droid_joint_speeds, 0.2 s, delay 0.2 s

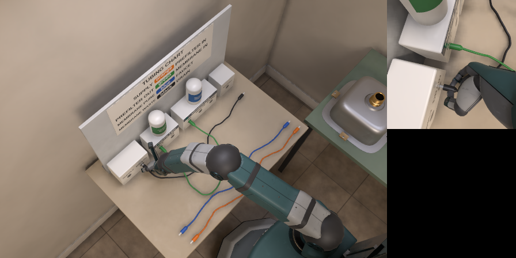R joints -22 65 87 8 132, 644 250 822, 44 66 -61, -5 -66 -75, 2, tips 16 35 106, 19 58 108, 6 45 63. Torso joints 733. Camera 147 403 2287, 32 -26 -91, -62 -79 1

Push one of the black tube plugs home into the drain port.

[0.02, 0.05, -0.10, -0.04, -0.15, 1.00, 0.000, 0.000, 0.000, 0.002, -0.002, -0.007, 0.000, 0.000, 0.000, 0.000]
